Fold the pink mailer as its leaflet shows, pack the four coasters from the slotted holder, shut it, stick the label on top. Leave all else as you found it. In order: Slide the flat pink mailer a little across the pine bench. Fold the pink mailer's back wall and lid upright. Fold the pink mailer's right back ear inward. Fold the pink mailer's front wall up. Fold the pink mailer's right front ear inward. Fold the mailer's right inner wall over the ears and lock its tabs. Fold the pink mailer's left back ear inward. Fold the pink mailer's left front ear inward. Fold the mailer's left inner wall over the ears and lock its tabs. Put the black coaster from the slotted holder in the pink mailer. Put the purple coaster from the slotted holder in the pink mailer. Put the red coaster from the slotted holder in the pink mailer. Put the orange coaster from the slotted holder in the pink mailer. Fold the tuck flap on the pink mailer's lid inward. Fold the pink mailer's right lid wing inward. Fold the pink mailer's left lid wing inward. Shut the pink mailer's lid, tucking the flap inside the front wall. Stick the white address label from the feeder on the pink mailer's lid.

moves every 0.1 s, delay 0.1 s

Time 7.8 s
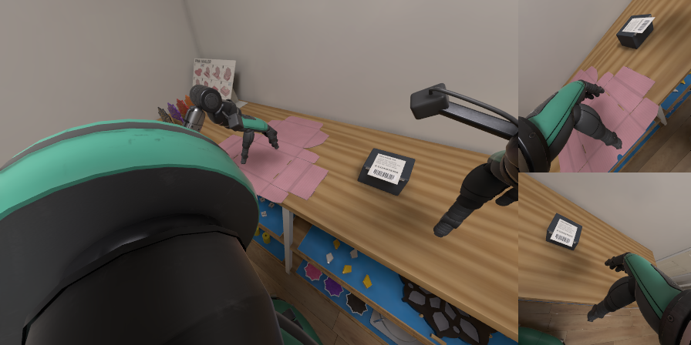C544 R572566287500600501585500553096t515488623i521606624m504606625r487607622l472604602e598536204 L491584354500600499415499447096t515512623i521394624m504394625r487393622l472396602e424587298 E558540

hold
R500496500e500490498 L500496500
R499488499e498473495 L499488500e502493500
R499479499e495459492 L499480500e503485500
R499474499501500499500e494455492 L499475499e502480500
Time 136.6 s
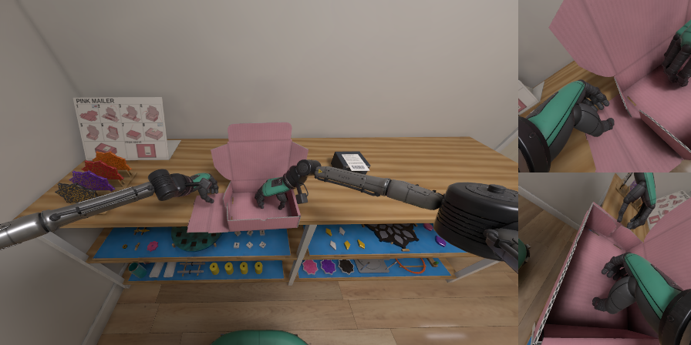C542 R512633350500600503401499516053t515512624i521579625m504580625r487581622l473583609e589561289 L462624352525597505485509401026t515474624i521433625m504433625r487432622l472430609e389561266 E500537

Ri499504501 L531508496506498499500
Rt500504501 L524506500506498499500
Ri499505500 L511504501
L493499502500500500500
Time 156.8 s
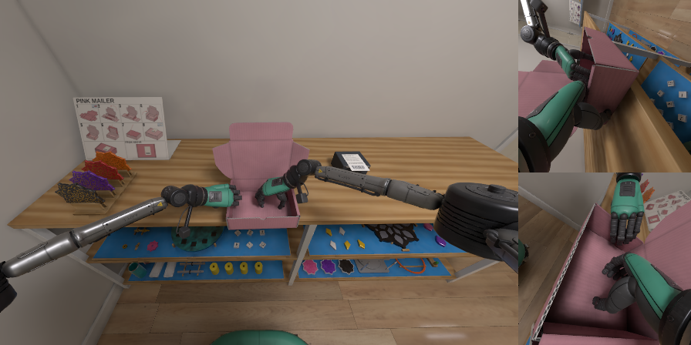C542 R512633351500600504401499516052t515513624i520580625m504581625r487581622l473583609e589561289 L475631352509575565401511502006t518455621i522434625m504434624r487434621l473432609e393574261 E500537

L501505502512500501500t497493497r500501500
Ri502501500 Lt497491497m500502500
Ri503501500
L500508500503501501500
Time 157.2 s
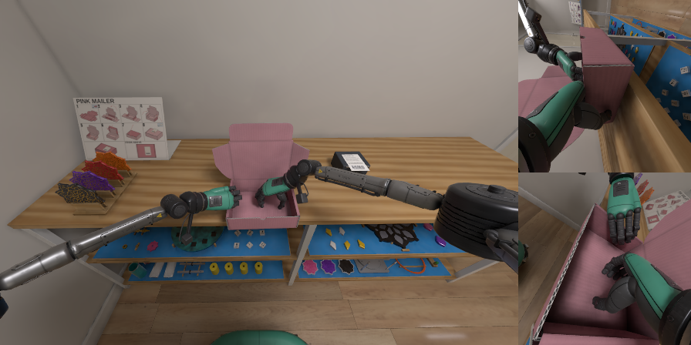C542 R512633351499600504401499517052t516514624i520580626m504581625r487581622l473583609e589561289 L475630353509567574401510502007t518456622i522435625m504434624r487434621l474433609e393575260 E500537

Lt497490496m500502499
hold
Lt496490496
L500511500t496491496
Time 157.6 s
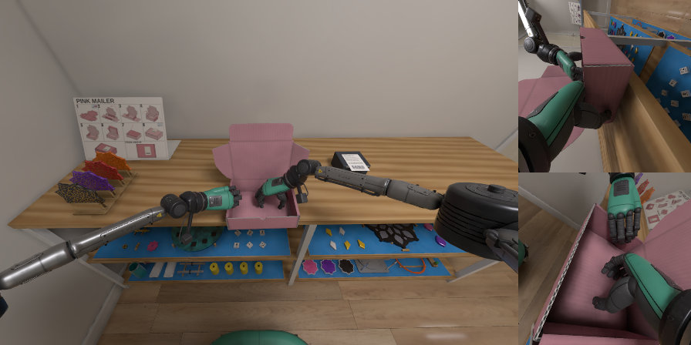C542 R512633351500600504401499517052t515514624i522581625m504581625r487581622l473583609e589561289 L475630353509567573401510503006t517456623i522435625m504435624r487434621l474433609e393575260 E500537

Rt500503501 L500514500m500502500
Ri500500501 L500515500t500491496i499504499r500502500l499500500
hold
hold
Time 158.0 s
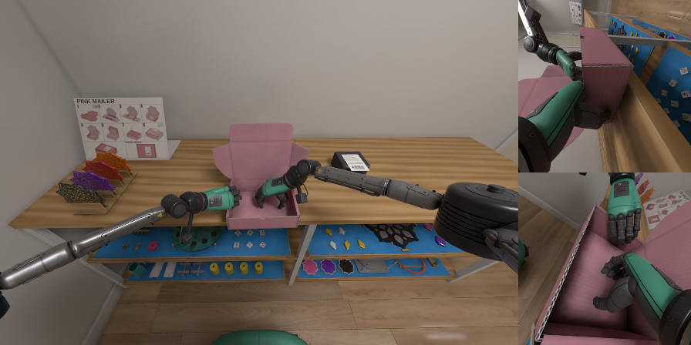C542 R512633351500600504401499516052t514513625i521580626m504581625r487581622l473583609e589561289 L475630354509568573401510502006t517456622i521436624m504435625r487434622l473433609e393575261 E500537

Rt502503500
R501511499 L500513500t500488496i500504499m500502499r500503499l500501500
R501500499i500501500 L500511500t500484493i500506498m500504498
R501486499t503503500 L500509500t501483493i500507498
R500473501t501501500i500500499 L499506500m500504499
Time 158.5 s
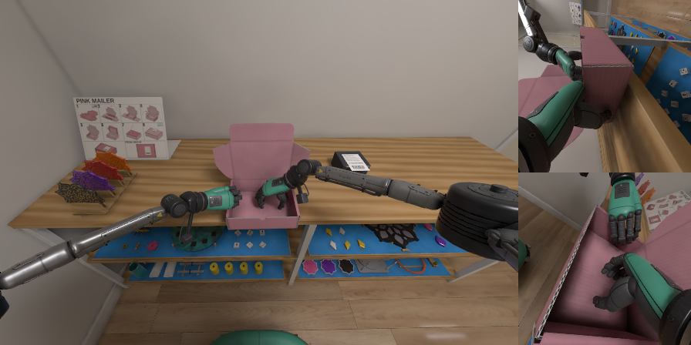C542 R512631349500600503401499516050t516516625i521581626m504581625r487581622l473583609e591559288 L475630353509568573401510503005t517456623i521436624m504435624r487435622l473433609e393575260 E500537

R501467504500501500500t500498499i500499499 L499504501
R506467513500505500500 L499504506l500502500
R512468524500510500500t499498500 L499504512
R518469526500513500500 L498505515t500484493
